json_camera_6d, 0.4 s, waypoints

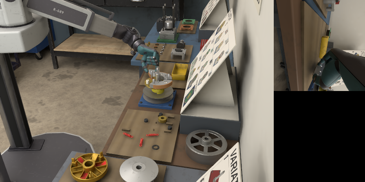R 73 -100 1422, 0 90 -43, 100 -2 -4, 11, tips 15 24 121, 16 68 123, 7 33 80, -8 30 72, -17 31 63. Base. Camera 660, -4 -87 -50
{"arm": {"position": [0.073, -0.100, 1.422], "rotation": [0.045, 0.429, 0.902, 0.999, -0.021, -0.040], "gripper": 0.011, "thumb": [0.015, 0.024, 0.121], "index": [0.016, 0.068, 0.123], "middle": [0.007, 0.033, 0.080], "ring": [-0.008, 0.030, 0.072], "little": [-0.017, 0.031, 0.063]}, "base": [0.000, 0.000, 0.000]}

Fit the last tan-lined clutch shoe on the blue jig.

{"arm": {"position": [0.074, -0.107, 1.396], "rotation": [-0.216, 0.152, 0.964, 0.958, -0.157, 0.240], "gripper": 0.019, "thumb": [0.015, 0.020, 0.122], "index": [0.016, 0.076, 0.123], "middle": [0.007, 0.035, 0.082], "ring": [-0.008, 0.030, 0.073], "little": [-0.017, 0.032, 0.066]}, "base": [0.000, 0.000, 0.000]}
